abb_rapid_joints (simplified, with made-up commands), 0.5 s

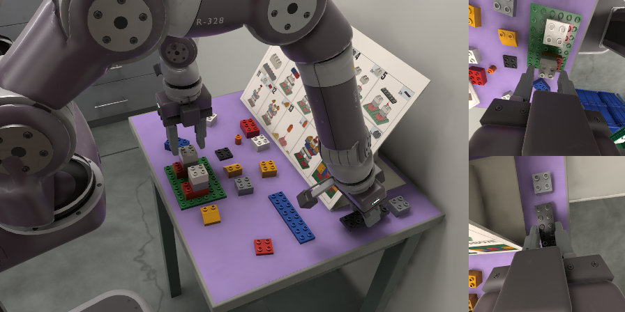R joints 15 45 35 78 -49 -5 40, 550 -309 37, 42 -5 -90, -11 -99 0, 31. L joints -34 32 29 104 -1 15 -66, 346 -5 80, 0 0 -100, -98 20 0, 45. Torso joints 753. Base. Camera 40 -610 649, 43 61 -67, 83 -56 2
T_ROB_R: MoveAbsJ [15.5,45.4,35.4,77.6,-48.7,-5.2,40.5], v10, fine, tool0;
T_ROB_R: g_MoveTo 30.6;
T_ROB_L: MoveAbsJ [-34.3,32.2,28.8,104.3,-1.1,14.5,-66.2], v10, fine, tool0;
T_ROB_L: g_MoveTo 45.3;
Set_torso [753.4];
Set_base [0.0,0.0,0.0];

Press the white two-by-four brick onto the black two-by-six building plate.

T_ROB_R: MoveAbsJ [20.9,30.2,41.9,94.4,-67.7,-16.8,30.8], v200, fine, tool0;
T_ROB_R: g_MoveTo 0.0;
T_ROB_L: MoveAbsJ [-19.3,35.9,25.1,100.8,0.0,18.2,-62.3], v200, fine, tool0;
Set_torso [754.4];
Set_base [-0.1,0.0,0.0];
